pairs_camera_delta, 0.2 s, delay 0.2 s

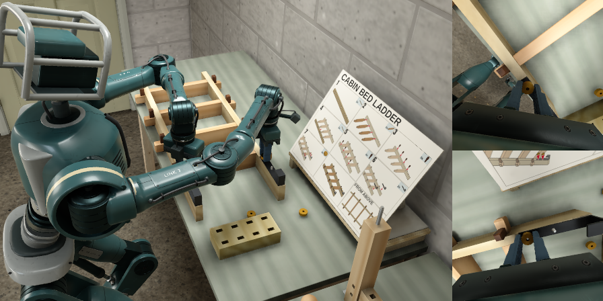R 120 13 1451, 1 80 60, 28 58 -77, 22. L -119 64 1383, 0 80 60, 88 29 -38, 22. Base. Camera 964, 0 -80 -60

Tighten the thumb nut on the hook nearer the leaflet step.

R: position x=+0 y=+0 z=+0 rotation rx=+0.0 ry=+0.4 rz=+0.3 grip=+18 | L: rotation rx=+0.0 ry=+0.4 rz=+0.3 grip=+18 | base forward=+0 left=+0 turn_left=+0.0
